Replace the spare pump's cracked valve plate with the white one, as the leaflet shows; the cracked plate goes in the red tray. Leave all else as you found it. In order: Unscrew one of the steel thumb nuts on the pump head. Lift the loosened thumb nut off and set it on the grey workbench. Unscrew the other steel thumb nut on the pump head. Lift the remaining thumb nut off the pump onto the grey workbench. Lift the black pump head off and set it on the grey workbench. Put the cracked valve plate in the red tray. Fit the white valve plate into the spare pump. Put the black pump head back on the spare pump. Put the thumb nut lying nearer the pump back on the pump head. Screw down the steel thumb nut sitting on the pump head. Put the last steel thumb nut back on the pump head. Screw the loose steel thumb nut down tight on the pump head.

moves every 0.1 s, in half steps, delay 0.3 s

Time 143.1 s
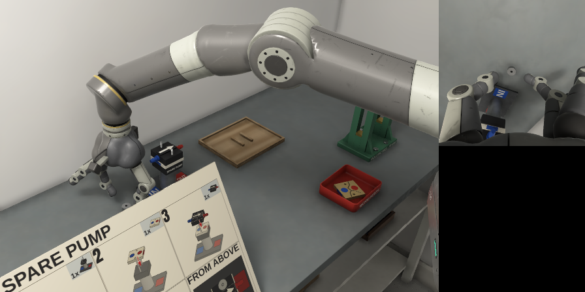C535 R447691466500600500411500545044t500464676i530625657m500532678r470625656e525580424

R500508500t500503500i500499501m500496500r500499501
R500502500t500502501i500501499m500499501r500502498
R500500500t500501500m500498500
Rt500504499i500501499m500494498r500497503
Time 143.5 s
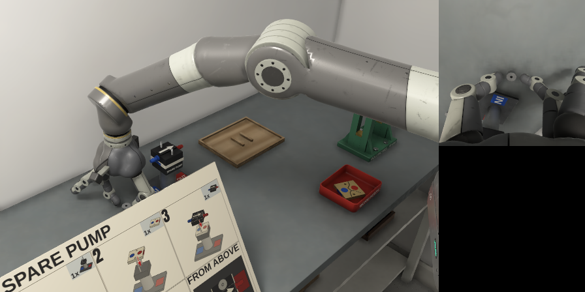C535 R447696466500600500411500545035t500469675i530622659m500527677r470623658e525583425

Rt500501500i500503497m500499500r500501499
Rt500502501m500499501
Rt500503501m500498502
Rt500504500
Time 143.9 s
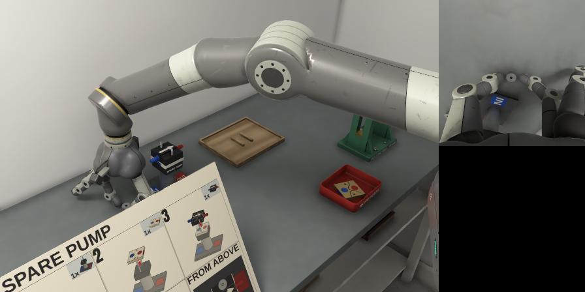C535 R447696466500600500411500545028t500471675i530621660m500523677r470623659e525583425

Rt500505500m500495500
Rt500505500m500494500
Rt500505500m500494500
Rt500505500m500494500
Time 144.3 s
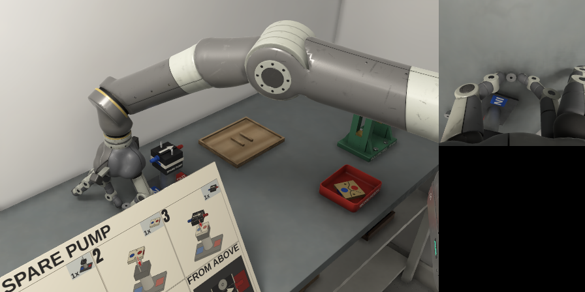C535 R447696466500600500411500545023t500475676i530621660m500521678r470624657e525583425

Rt500502499i500503497m500496498r500500501
Rt500505498i500499500m500492496r500496504
Ri500496503r500493506
Rt500506498i500495504m500491497r500493506
R500494500i500496503r500492506
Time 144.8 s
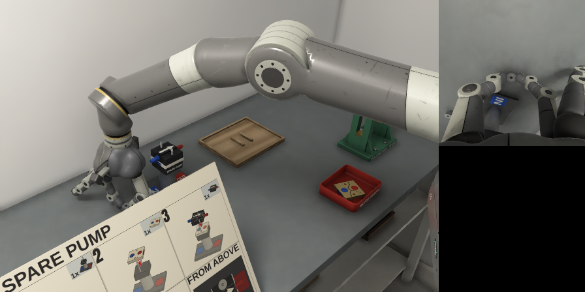C535 R447696466500600500411500545017t500477676i530621660m500517679r470625657e525583425

R501486499i500498501r500492506
R508466497500494500500r500492506
R518448495500484500500i500501499r500492505
R536430490500464500500m500492497r500492505
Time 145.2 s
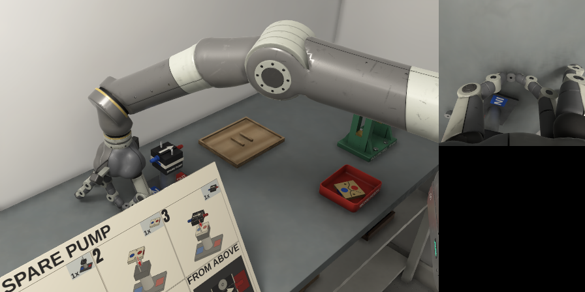C535 R447695466500600500411500545016t500478676i530611668m500517678r470616664e525581425

R556422484500446500500
R570418478500434500500r500494503e548380490
R577420476501426499500
R577420476500424497500
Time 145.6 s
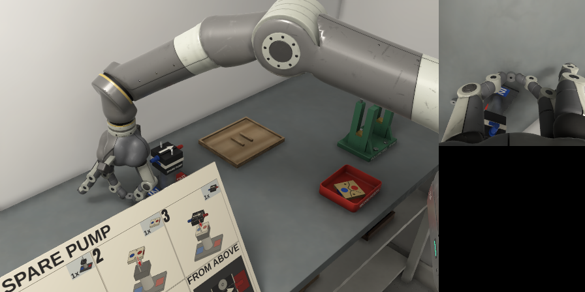C535 R453683464500600500404500526016t500478676i530606671m500517678r470606671e531562424

R578420477500426497500r500498501
R578420477500426497500
R574424479500424497500
R558436494500420497500
